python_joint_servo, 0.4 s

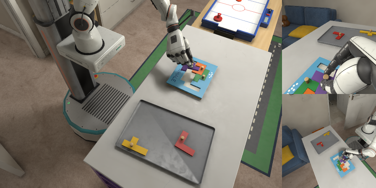R joints -38 24 121 119 -63 22, 619 185 106, 61 11 -79, 26 -96 7, 3, tips 21 47 176, 23 79 178, 9 64 89, -15 60 80, -31 60 72. Torso joints 463. Base. Camera 785 -582 856, -31 49 -82, 85 53 0
arm.servo_j([-0.669, 0.413, 2.110, 2.085, -1.093, 0.387])
arm.gripper.move(0.003)
arm.move_thumb(0.021, 0.047, 0.176)
arm.move_index(0.023, 0.079, 0.178)
arm.move_middle(0.009, 0.064, 0.089)
arm.move_ring(-0.015, 0.060, 0.080)
arm.move_little(-0.031, 0.060, 0.072)
torso.move(0.463)
base.move(0.000, 0.000, 0.000)

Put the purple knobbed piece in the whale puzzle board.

arm.servo_j([-0.792, 0.551, 1.956, 2.242, -1.168, 0.422])
arm.gripper.move(0.000)
arm.move_thumb(0.023, 0.055, 0.174)
arm.move_index(0.024, 0.073, 0.176)
